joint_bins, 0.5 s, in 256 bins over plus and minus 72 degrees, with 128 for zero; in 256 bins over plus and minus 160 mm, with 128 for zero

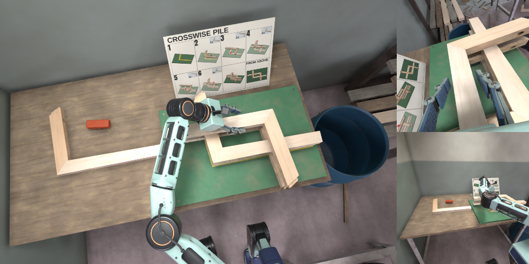R joints -43 87 -95 70 -134 -80 70, 616 -108 125, -9 -71 -70, -99 10 2, 66. Torso joints 230. Base. Camera 343 104 1061, 28 -6 -96, -26 -97 -2

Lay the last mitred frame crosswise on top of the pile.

116 122 125 137 126 135 114 118 128 128 128 128
